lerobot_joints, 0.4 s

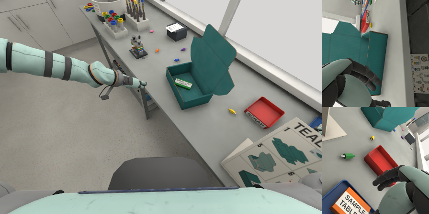R joints 36 111 -101 77 -2 63 36, 218 -642 76, 0 0 -100, 81 59 0, 64, tips 12 1 105, 18 77 105, 4 78 105. L joints 96 58 -116 107 -11 -1 63, 497 98 104, 51 -10 -86, 8 99 -7, 29, tips 12 -19 105, 18 -60 105, 3 -60 105. Torso joints 295. Base. Head -1 55. Camera 101 -3 569, 51 -1 -86, -3 -100 0
{"right_j1.pos": 35.7, "right_j2.pos": 111.3, "right_j3.pos": -100.5, "right_j4.pos": 76.7, "right_j5.pos": -1.5, "right_j6.pos": 63.3, "right_j7.pos": 35.6, "right_grip.pos": 79, "right_thumb_x.pos": 12.4, "right_thumb_y.pos": 1.3, "right_thumb_z.pos": 104.6, "right_index_x.pos": 18.2, "right_index_y.pos": 77.4, "right_index_z.pos": 105.5, "right_middle_x.pos": 3.8, "right_middle_y.pos": 77.7, "right_middle_z.pos": 105.3, "left_j1.pos": 96.0, "left_j2.pos": 57.5, "left_j3.pos": -116.3, "left_j4.pos": 106.6, "left_j5.pos": -10.6, "left_j6.pos": -1.5, "left_j7.pos": 62.6, "left_grip.pos": 36, "left_thumb_x.pos": 12.2, "left_thumb_y.pos": -18.5, "left_thumb_z.pos": 104.7, "left_index_x.pos": 18.0, "left_index_y.pos": -59.9, "left_index_z.pos": 105.3, "left_middle_x.pos": 3.3, "left_middle_y.pos": -60.3, "left_middle_z.pos": 104.9, "t1.pos": 295.5, "forward.pos": 0.0, "left.pos": 0.0, "turn_left.pos": 0.0, "pan.pos": -1.5, "tilt.pos": 54.8}

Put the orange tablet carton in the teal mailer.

{"right_j1.pos": 32.1, "right_j2.pos": 103.9, "right_j3.pos": -102.1, "right_j4.pos": 71.2, "right_j5.pos": 5.4, "right_j6.pos": 62.9, "right_j7.pos": 28.7, "right_grip.pos": 79, "right_thumb_x.pos": 12.5, "right_thumb_y.pos": 1.1, "right_thumb_z.pos": 104.6, "right_index_x.pos": 18.2, "right_index_y.pos": 77.5, "right_index_z.pos": 105.5, "right_middle_x.pos": 3.4, "right_middle_y.pos": 77.8, "right_middle_z.pos": 104.8, "left_j1.pos": 96.0, "left_j2.pos": 57.7, "left_j3.pos": -116.3, "left_j4.pos": 106.7, "left_j5.pos": -10.7, "left_j6.pos": -1.5, "left_j7.pos": 62.6, "left_grip.pos": 36, "left_thumb_x.pos": 11.9, "left_thumb_y.pos": -18.6, "left_thumb_z.pos": 104.7, "left_index_x.pos": 17.9, "left_index_y.pos": -60.1, "left_index_z.pos": 105.2, "left_middle_x.pos": 3.4, "left_middle_y.pos": -60.0, "left_middle_z.pos": 105.0, "t1.pos": 295.4, "forward.pos": 0.0, "left.pos": 0.0, "turn_left.pos": 0.0, "pan.pos": -1.5, "tilt.pos": 54.7}
